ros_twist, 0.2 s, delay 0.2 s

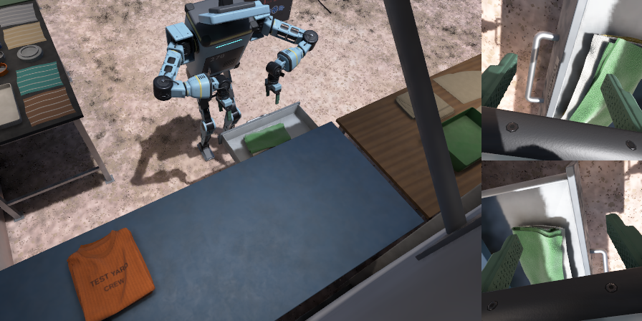R 415 -170 933, 18 0 -98, -98 0 -18, 90. L 394 187 874, 18 0 -98, 98 0 18, 90. Base. Camera 1493 -809 2323, -45 33 -83, 51 86 6

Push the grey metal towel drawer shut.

right_twist: {linear: {x: 0.000, y: 0.000, z: 0.000}, angular: {x: 0.00, y: 0.00, z: 0.00}}
right_gripper: {position: 0.090}
left_twist: {linear: {x: -0.063, y: -0.045, z: -0.060}, angular: {x: 0.01, y: -0.18, z: 0.00}}
left_gripper: {position: 0.053}
cmd_vel: {linear: {x: 0.000, y: 0.000}, angular: {z: 0.00}}
